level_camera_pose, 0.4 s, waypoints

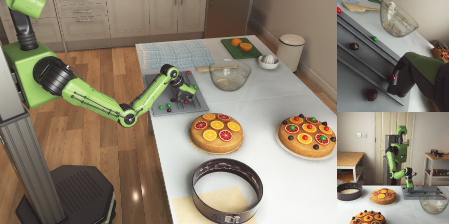R 88 896 1258, -7 100 -2, 97 7 25, 7, tips 17 30 106, 18 61 108, 6 43 72, -10 40 64. Base. Camera 907, 0 61 80, 100 0 0
R522724564493600498597507525007t500500500i500500500m500500500r500500500 B500500500

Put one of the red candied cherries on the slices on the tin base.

R522717564494600498597507525003t501502499i501496499m500500495r500500497
